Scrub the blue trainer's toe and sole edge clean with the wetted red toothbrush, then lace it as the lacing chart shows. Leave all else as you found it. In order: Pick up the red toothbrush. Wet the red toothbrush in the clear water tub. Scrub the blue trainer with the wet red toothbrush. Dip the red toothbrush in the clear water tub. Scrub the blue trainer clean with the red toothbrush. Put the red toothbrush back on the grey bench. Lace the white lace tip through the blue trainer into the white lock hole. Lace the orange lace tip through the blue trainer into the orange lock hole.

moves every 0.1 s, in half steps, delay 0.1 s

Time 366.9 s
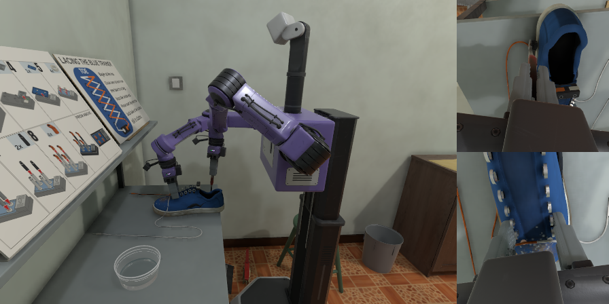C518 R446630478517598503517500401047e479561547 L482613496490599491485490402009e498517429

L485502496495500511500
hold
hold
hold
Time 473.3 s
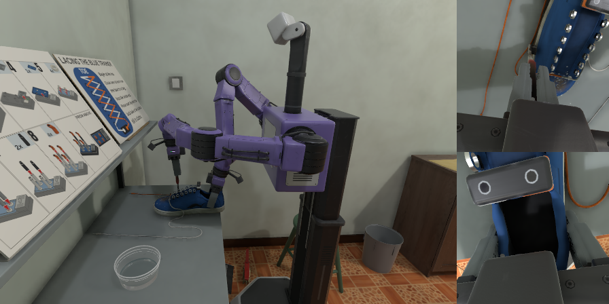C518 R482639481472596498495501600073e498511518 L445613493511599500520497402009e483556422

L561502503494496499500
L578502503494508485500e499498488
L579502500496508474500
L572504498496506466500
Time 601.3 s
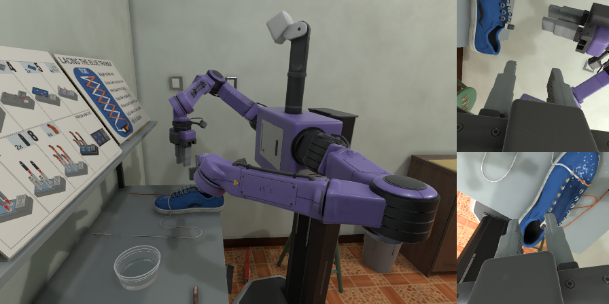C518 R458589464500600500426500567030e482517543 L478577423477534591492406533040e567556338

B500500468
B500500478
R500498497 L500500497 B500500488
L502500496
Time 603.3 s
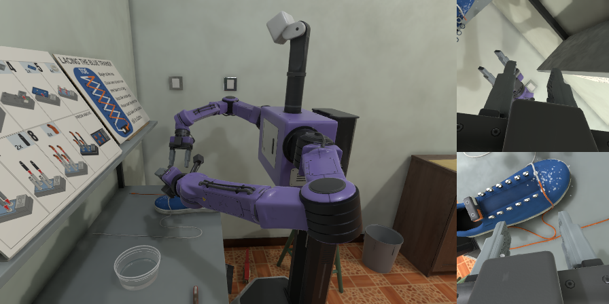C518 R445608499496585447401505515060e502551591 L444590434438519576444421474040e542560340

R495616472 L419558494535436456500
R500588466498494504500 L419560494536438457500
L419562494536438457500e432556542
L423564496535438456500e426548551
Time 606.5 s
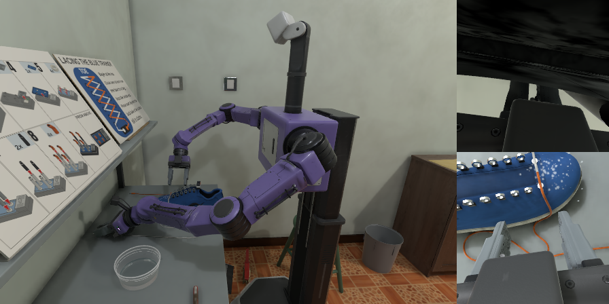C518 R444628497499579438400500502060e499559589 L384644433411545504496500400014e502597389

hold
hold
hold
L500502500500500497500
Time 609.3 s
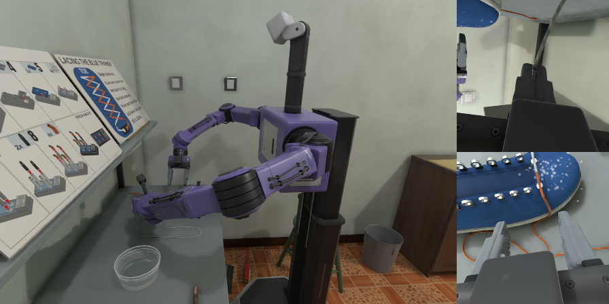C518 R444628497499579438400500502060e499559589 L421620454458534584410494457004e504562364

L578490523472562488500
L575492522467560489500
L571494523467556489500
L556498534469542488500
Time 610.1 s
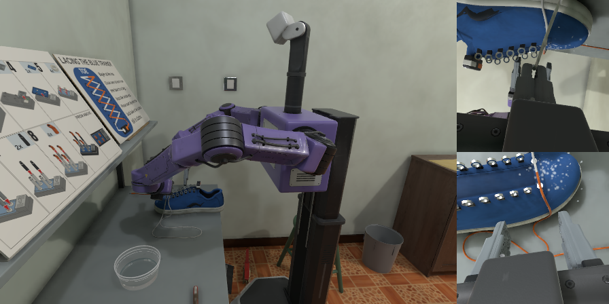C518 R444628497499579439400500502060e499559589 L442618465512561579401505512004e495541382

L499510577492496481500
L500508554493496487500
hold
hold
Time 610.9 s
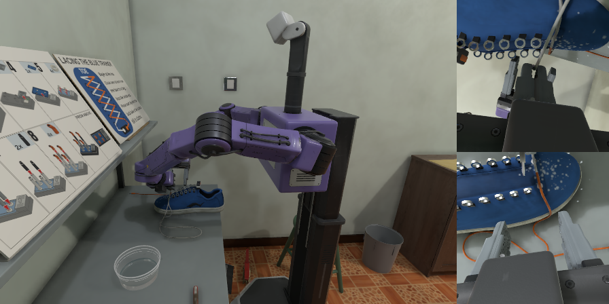C518 R444628497499579439400500502060e499559589 L442620478518563575402517510004e490542395

R500500500500500500460 L501504502
R500500500500500500460 L501512502
R500500500500500500467 L501520504e497518500
L501524504
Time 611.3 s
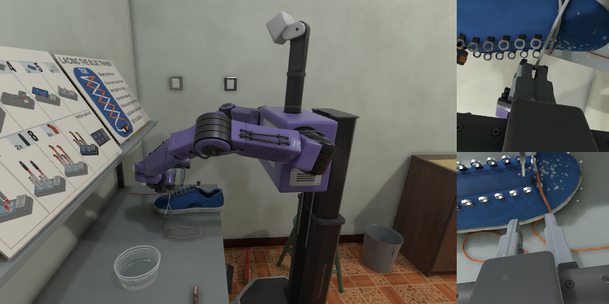C518 R443628497499579438400500502020e499559589 L442621479519564575402517510004e490542395

L500522507
L502516506
R502502496507502500500 L503512508
R503506490522506499500 L501506509
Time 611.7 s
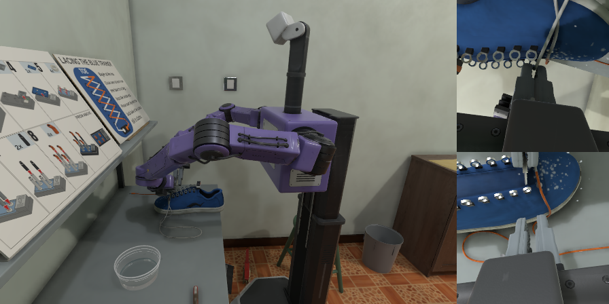C518 R443628497499579438400500502012e499559589 L442625480519563575402517510004e489546396

R506508484533508498500e469472471 L501504512
R504510482538510498500e462466461 L502504513
R502510482536510499500e460466455 L502504513
R501508484532508499500e462468454 L503502515
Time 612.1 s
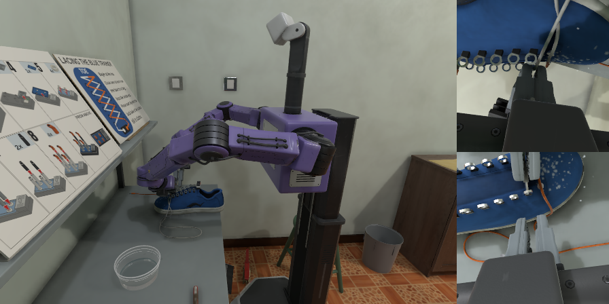C518 R444629495498587451400501506012e495555585 L442626482519564575402517510004e489547397

R500508486524506500500e469478461 L503502515
R500506486 L502502513
R500508486 L500502510
R500506486 L500502507
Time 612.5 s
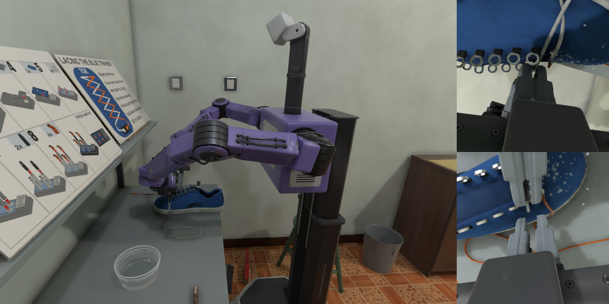C518 R444631492497594465400500510012e489551578 L443626484519564575402517510004e489547399

R499506488 L502502506
hold
L501500502
hold
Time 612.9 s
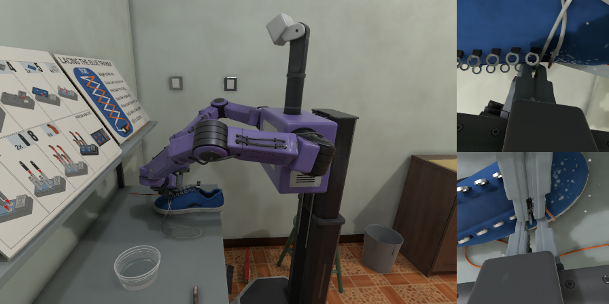C518 R444632490497594466400500510012e488551576 L443627485518564575402517510004e488547399

R502500499500500500488
hold
hold
hold
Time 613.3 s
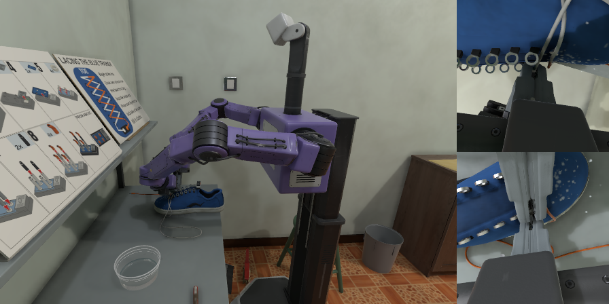C518 R444632490497594466400500510002e488551576 L443627485518564575402517509004e488547399

hold
hold
hold
hold
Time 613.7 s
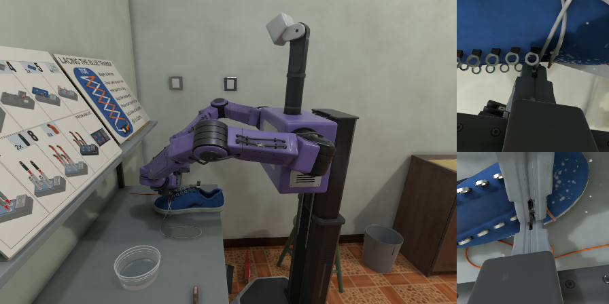C518 R444632490497594466400500510002e488551576 L443627485518564575402517509004e488547399

L501498502
hold
hold
R500500500 L501498502502500499510
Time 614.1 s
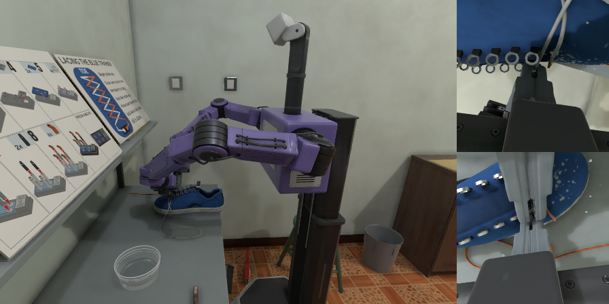C518 R444632490497594466400500510002e488551576 L443627485518564575402517509004e488547399

L501500502502500499508
hold
R500500500
R501500504
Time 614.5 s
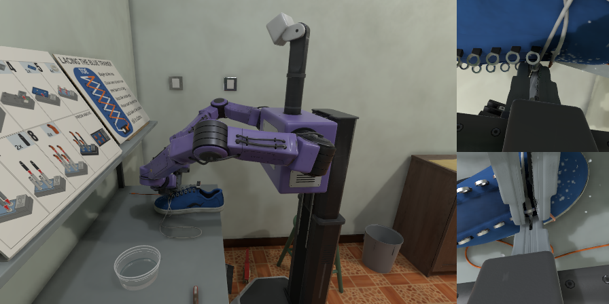C518 R444632490496594466400500510002e488551576 L443627486518563575402517509012e488548399

R501502512
R502504520
R504506529
R504508536
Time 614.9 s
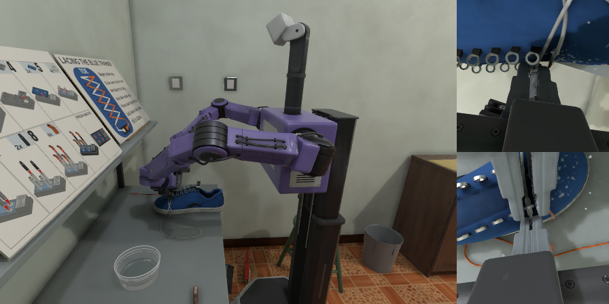C518 R444632492497594466400500510002e489551577 L443627485518563575402517509012e488548399

R505510545
R506512553
R506514557
R506500560503502500500
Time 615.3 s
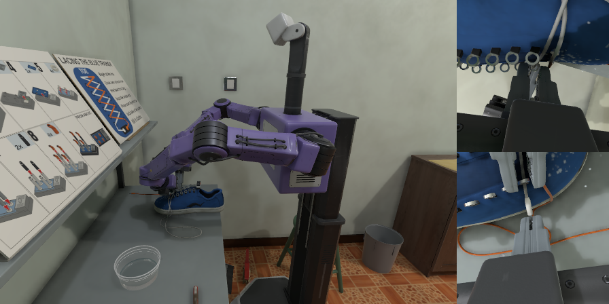C518 R445634499496594465400500510002e492552582 L443627485518563575402517509012e488548399

R503476559507502503500e540496538
R497438551513502508500e533484528
R488400538523504511500
R483370524527506517500
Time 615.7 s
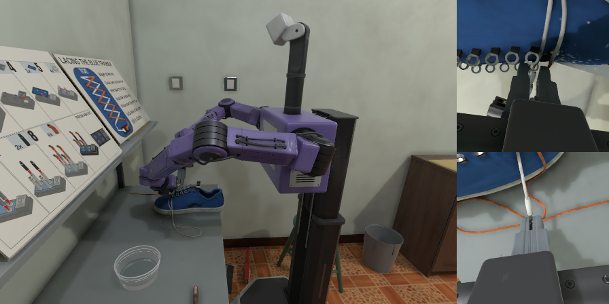C518 R445631509494595468401498511002e499552588 L443627486518563575402517509012e488548399

R482356516528508522500
R484348509524508527500
R486346505517506530500e523448501
R490344503512506533500e528456505 L500486497
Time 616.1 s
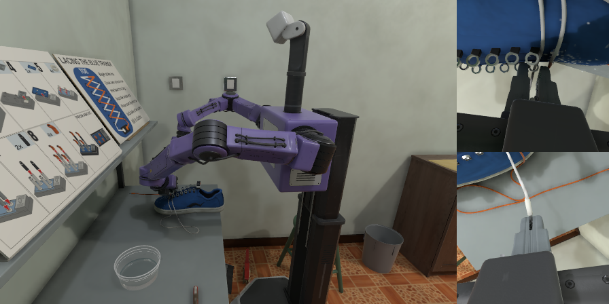C518 R442608512482597483402484513002e502542589 L443627485518563575402517509012e488547400

R494346502508506536500 L497464492
R496344501507506537500 L503444488
R494344499504506536500 L517432486
R494342499504506536500e526458499 L528430480501496504500
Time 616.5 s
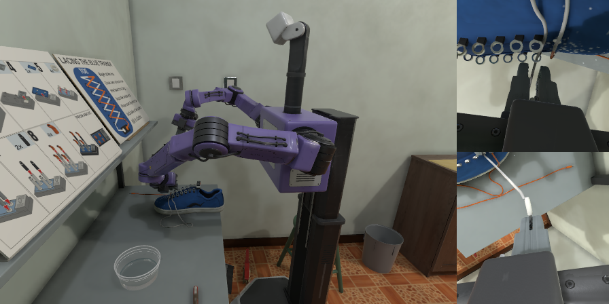C518 R441582513462592489408464515002e507534590 L443622485518563575402517509012e489544398

R496342501504506536500e523460494 L527428473502490513500
R496342501505506538500e520460490 L533428464505482521500
R497342500505504538500 L553426457507478527500
R497342500505504538500 L561436461505480524540
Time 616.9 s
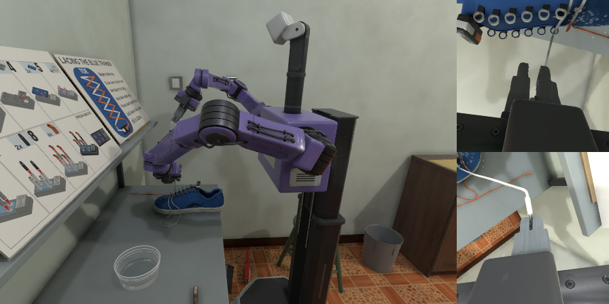C518 R440555513443582493418445517002e511527589 L447610480510563577401511504012e495532389

R497340500504506536500 L546460475503488515540
R498340501504506536500e516456478 L523484491502496506540
R495342503504506536500e513458476 L504498499501500502540
R492344503505506538500e511460475 L497500502500500500529
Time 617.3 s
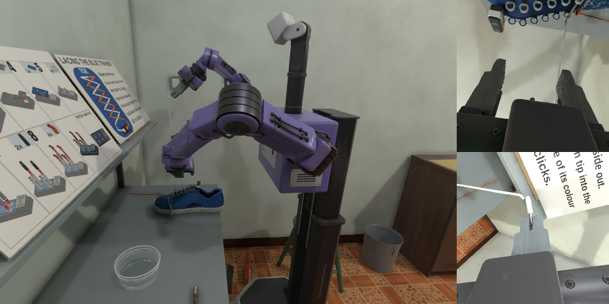C518 R440528513427568497433428517002e515519586 L455602475496562579400500495064e504524378

R496342501504506539500e512460472 L498500501
R502340499504506539500e511460470
R503340500504504539500e511462467
R501352502503504535500e508464467
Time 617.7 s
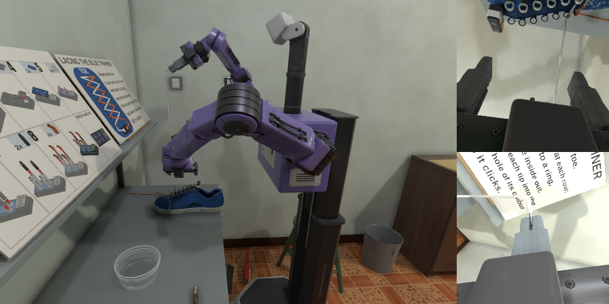C518 R438502513414551501450415517002e516512581 L455602475496562579400500495093e504524378

R501370504503504528500e507470468
R499394506502502520500
R500418507
R502444506
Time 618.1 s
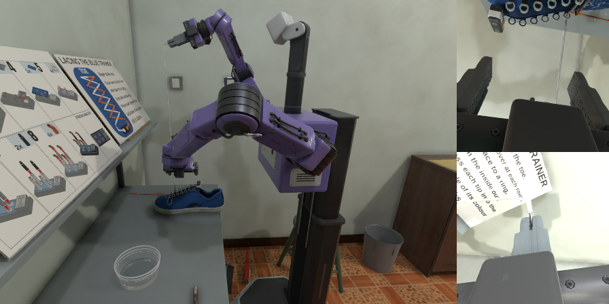C518 R438479514407536504465408516002e518506575 L455602475496562579400500495093e504524378

R502470503
hold
hold
hold
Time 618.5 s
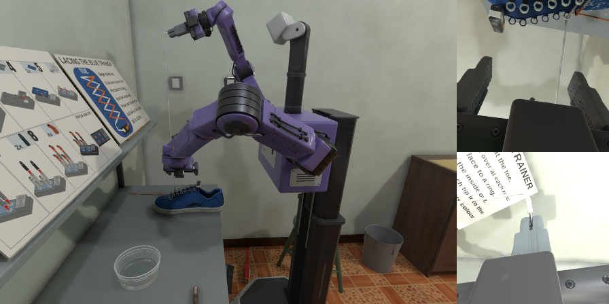C518 R438471514406533504468407516002e518504573 L455602475496562579400500495093e504524378

hold
hold
hold
hold
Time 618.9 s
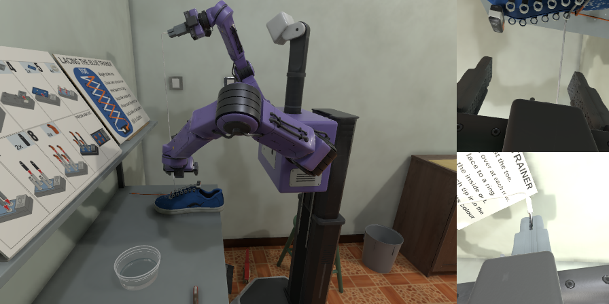C518 R438471514406533504468407516002e518504573 L455602475496562579400500495093e504524378

hold
hold
hold
R498510501499502496500 L502500499500504503466
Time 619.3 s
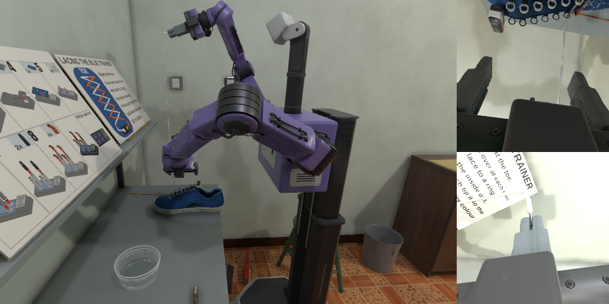C518 R438471514406533504468407516002e518504573 L455602475496562579400500495093e504524378

R492558503496502481500 L501504492494520516500
R486612505492504461500e489516515 L504510485488540531500
R483654507487504448500e481526521 L502514479483554544500
R481672508487504441500e477528519 L504516478481560548500
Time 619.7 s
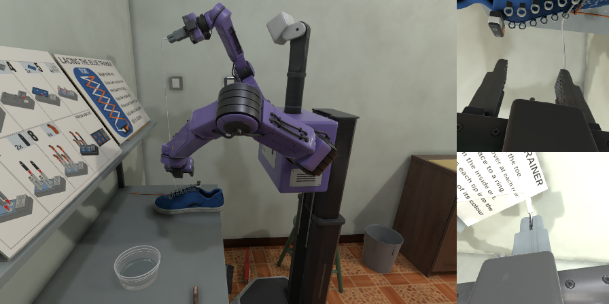C518 R438479514409542504460410518002e518505574 L455603474499563577400492505059e504524379

R484674509485504442500e477530519 L501514477480562551500
R487672509485506442500e476532517 L503514476482562550500
R490666517482512447500e478536521 L501512474482560550500
R493662525481518452500e483542527 L501514474482560550500
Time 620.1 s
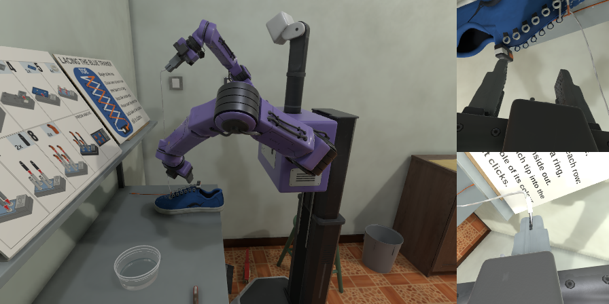C518 R434509516428569502433430526002e514511577 L456605470505572569415467541059e504524380

R494658536476526460500e488548535 L501514474482560550500
R496656550476534466500e496554542 L501514477482562550500
R500650562471544474500e506560550 L499516478482562550500
R503646569470552479500e514564554 L497518482485562550500
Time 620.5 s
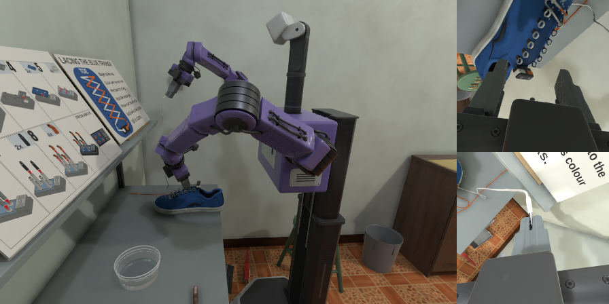C518 R433536521448585500423453544002e511518583 L456608466505581559448452570059e504523380

R506642574471558484500e520568555 L494518485489562550500
R508642573472560485500 L493520487491562549500
R517638564474562484500 L493522490493562549500e497522482
R524634554476564483500 L493522493496562550500
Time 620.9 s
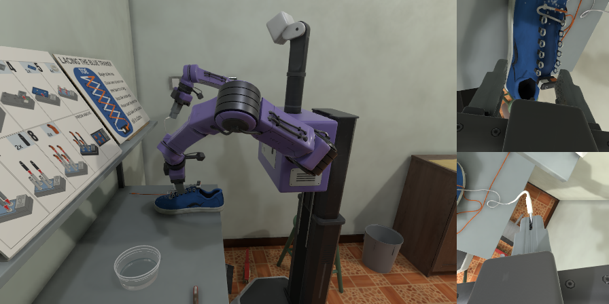C518 R434561534457590500438471573002e514530592 L455611463500586551493449586059e504523380

R538630539478566484500 L492524496498562548500
R549626524482568481500 L489524498499564547500
R561620510483570480500 L490528503501566546500
R570616499484574477500 L488528504504566546500
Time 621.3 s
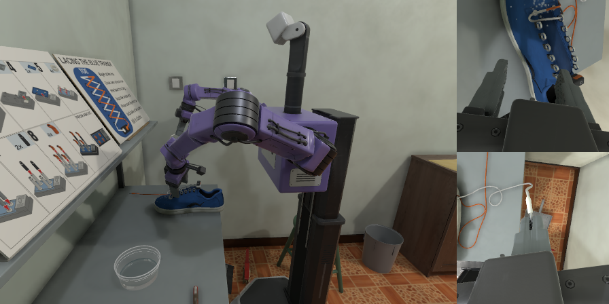C518 R439584541467594502470487594002e518539598 L454615462494586551539455581059e503528376

R575614491485574476500 L488528504504566546500
R578614486485574476500e499524506 L489528505504566546500
R580614484486574478500e499524506 L489530505504566546500
R580614484486574478500e499526506 L490530507504566546500
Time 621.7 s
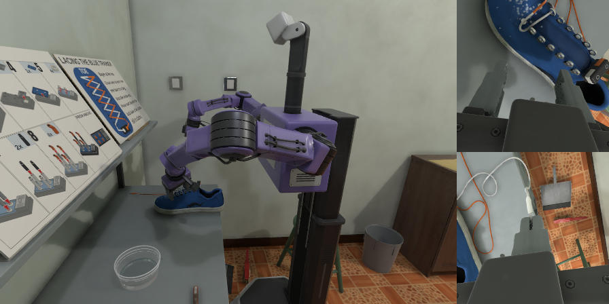C518 R451603541481598505511497599002e519543599 L452620463492583555577470557059e501538372

R570610481486574478500e490520500 L489530505505566545500
R557604474486576481500 L491528504504562544500
R536598462487576482500 L494520502503544532500
R515590452488576487500 L497510502
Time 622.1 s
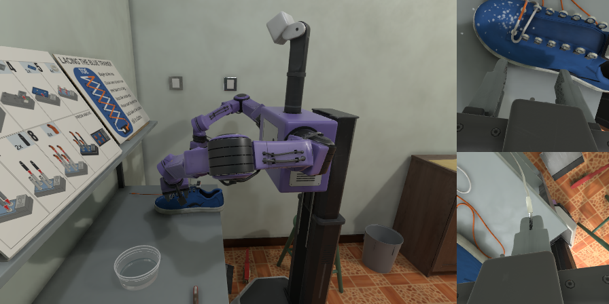C518 R464623538496600502553500585002e517546599 L450625464493580560597493521059e500549369

R495584445489578491500
R483578438489576495500e424494449 L500500500500502500500
R481568435492570499500e427500446
R485554434494560499500e435502448
